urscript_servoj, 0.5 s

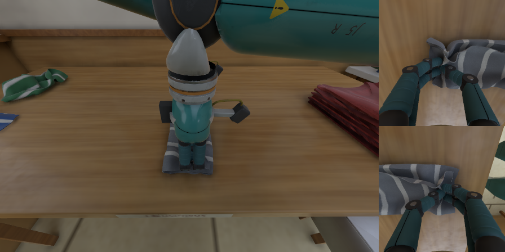R joints 66 27 -69 105 -116 93 85, 347 -3 822, 0 1 -100, -100 -3 0, 0, tips 0 -2 144, 12 7 145, -12 9 146. L joints 87 19 -85 58 -91 74 -124, 521 -3 822, -1 -1 -100, -100 0 1, 0, tips 0 3 145, 12 -7 146, -12 -8 145. Torso joints 487. Base. Head 0 42. Camera 192 0 1051, 74 0 -67, 0 -100 0
servoj([1.1534, 0.4700, -1.1988, 1.8406, -2.0234, 1.6310, 1.4910]) # right
rq_move(255) # right
set_thumb([0.000, -0.002, 0.144]) # right
set_index([0.012, 0.007, 0.145]) # right
set_middle([-0.012, 0.009, 0.146]) # right
servoj([1.5131, 0.3291, -1.4869, 1.0140, -1.5829, 1.2906, -2.1556]) # left
rq_move(255) # left
set_thumb([0.000, 0.003, 0.145]) # left
set_index([0.012, -0.007, 0.146]) # left
set_middle([-0.012, -0.008, 0.145]) # left
set_torso([0.487])
set_base([0.000, 0.000, 0.0000])
set_head([-0.0024, 0.7345])

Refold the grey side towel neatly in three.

servoj([1.2057, 0.4780, -1.1499, 1.8730, -1.9470, 1.6965, 1.5162]) # right
set_thumb([0.000, 0.022, 0.128]) # right
set_index([0.012, -0.010, 0.137]) # right
set_middle([-0.012, -0.011, 0.136]) # right
servoj([1.5656, 0.3643, -1.4660, 1.0648, -1.5576, 1.3467, -2.1336]) # left
set_thumb([0.000, -0.022, 0.128]) # left
set_index([0.012, 0.012, 0.136]) # left
set_middle([-0.012, 0.010, 0.136]) # left
set_base([0.000, 0.000, -0.0004])
